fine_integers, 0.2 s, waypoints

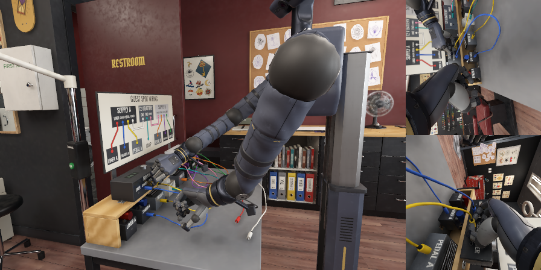R 576 192 126, 70 16 -70, -4 98 19, 3, tips 20 34 107, 19 57 108, 7 45 62, -10 43 56, -22 42 51. L 405 375 92, 61 40 -68, -60 80 -7, 8, tips 18 -30 107, 18 -64 108, 7 -43 74, -10 -40 66, -21 -39 59. Base. Camera 180 901 435, 26 -95 -16, -96 -26 -3
57590,19214,12557,414,23518,2408,269,1960,3350,10726,1877,5717,10837,685,4522,6245,-1004,4298,5604,-2158,4176,5080,40491,37549,9214,-7672,22022,2467,801,1753,-3046,10671,1810,-6361,10786,660,-4334,7419,-989,-4002,6606,-2148,-3934,5943,0,0,0

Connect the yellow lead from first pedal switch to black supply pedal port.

58432,18938,12523,197,23598,1580,0,2065,5909,8887,2369,3410,9036,683,4524,6236,-1017,4316,5583,-2117,4178,5072,40605,37548,9158,-7672,22038,2472,828,1745,-3053,10677,1808,-6361,10781,660,-4338,7433,-995,-4002,6568,-2130,-3936,5947,6,1,1
